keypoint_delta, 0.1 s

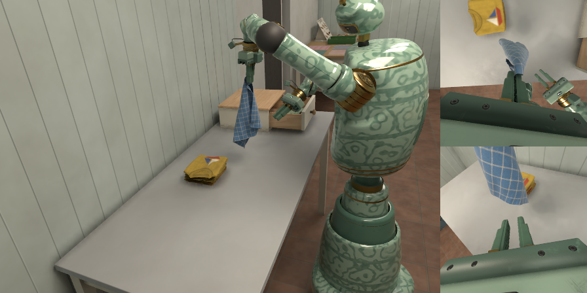R 210 554 1416, -78 55 -30, -35 1 94, 17. L 91 350 1343, -8 99 6, 66 0 76, 2. Base. Camera 1558, -4 43 90, 100 9 0

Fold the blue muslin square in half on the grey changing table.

R498499494497501505500501506 L500500505496499495504499500 B500500500
